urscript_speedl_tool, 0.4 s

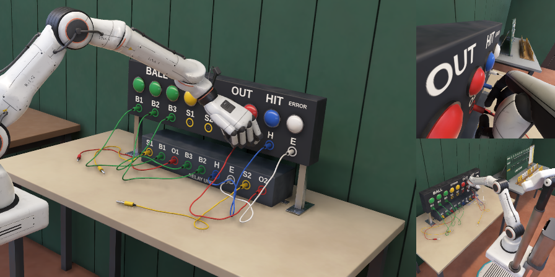R 153 567 1737, 25 90 37, 82 1 -57, 9, tips 24 45 154, 25 88 157, 9 63 99, -14 58 88, -31 56 80. Base. Camera 755, 2 30 95, 100 -7 0

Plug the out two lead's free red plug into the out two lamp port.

speedl(in_tool([-0.003, -0.001, -0.001, 0.00, 0.00, 0.00]), a=5)
rq_move(241)
set_thumb([0.000, 0.000, 0.000])
set_index([0.000, -0.003, 0.001])
set_middle([-0.001, 0.000, 0.003])
set_ring([0.000, 0.002, 0.009])
set_little([-0.001, 0.000, 0.005])
set_base([0.000, 0.000, 0.000])
